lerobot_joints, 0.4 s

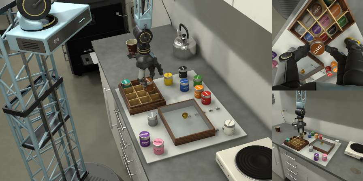R joints -42 63 2 123 3 -7 -44, 390 328 154, 0 3 -100, 11 99 3, 44, tips 0 -35 176, 30 95 176, 0 32 178, -30 94 177. Torso joints 915. Base. Camera 1079 -1110 1204, -39 72 -57, 91 41 -10
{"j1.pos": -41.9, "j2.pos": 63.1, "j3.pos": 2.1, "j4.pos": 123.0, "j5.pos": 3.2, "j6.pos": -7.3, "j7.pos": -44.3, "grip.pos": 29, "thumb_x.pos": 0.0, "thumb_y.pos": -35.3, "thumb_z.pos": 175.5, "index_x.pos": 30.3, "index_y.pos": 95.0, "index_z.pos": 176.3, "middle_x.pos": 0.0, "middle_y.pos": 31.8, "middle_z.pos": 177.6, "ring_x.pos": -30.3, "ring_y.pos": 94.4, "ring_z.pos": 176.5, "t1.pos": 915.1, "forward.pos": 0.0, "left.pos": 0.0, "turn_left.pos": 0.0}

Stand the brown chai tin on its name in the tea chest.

{"j1.pos": -48.8, "j2.pos": 63.7, "j3.pos": 4.4, "j4.pos": 129.5, "j5.pos": 10.1, "j6.pos": -14.6, "j7.pos": -43.1, "grip.pos": 19, "thumb_x.pos": 0.0, "thumb_y.pos": -21.0, "thumb_z.pos": 171.9, "index_x.pos": 30.3, "index_y.pos": 94.9, "index_z.pos": 176.4, "middle_x.pos": 0.0, "middle_y.pos": 9.9, "middle_z.pos": 171.4, "ring_x.pos": -30.3, "ring_y.pos": 94.4, "ring_z.pos": 176.6, "t1.pos": 915.6, "forward.pos": 0.0, "left.pos": 0.0, "turn_left.pos": 0.0}
